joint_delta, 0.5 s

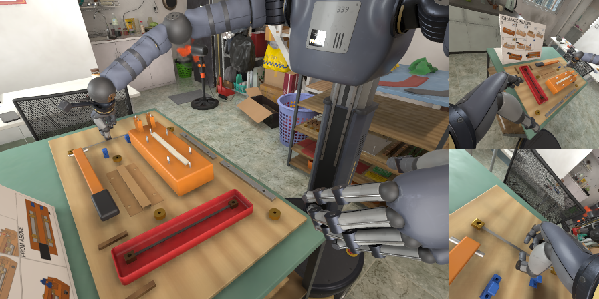R joints 80 35 -113 47 67 -75 114, 640 -474 28, 0 1 -100, 0 -100 -1, 11, tips 17 29 107, 18 65 108, 6 44 74, -10 40 66, -21 39 60. L joints 34 50 -7 87 102 -89 20, 517 298 255, -36 -74 -57, -93 31 18, 96, tips 15 12 123, 21 -106 124, 4 -106 125, -13 -107 122, -28 -104 102. Torso joints 730. Base. Camera 766 371 441, -51 -67 -54, -78 63 -3

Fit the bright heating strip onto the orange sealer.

R481492500488491516507490t501508497i501491497m500500498r500500498l500500498 B500500500
